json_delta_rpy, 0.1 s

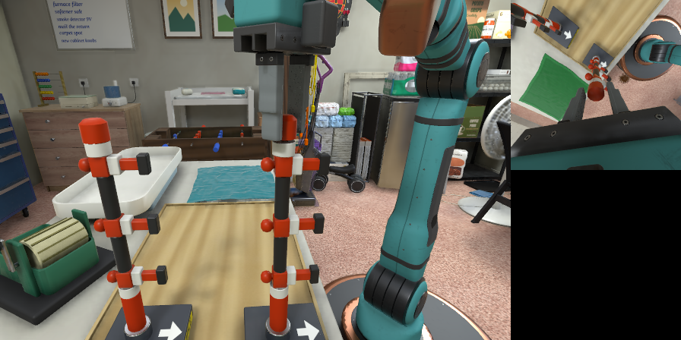R 479 227 359, 0 0 -100, -76 -64 0, 39. Camera 572 512 417, -19 -92 -35, -98 20 -1

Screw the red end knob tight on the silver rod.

{"arm": {"rotation": {"roll": -0.2, "pitch": 0.0, "yaw": 11.0}, "grip": 0.33}}
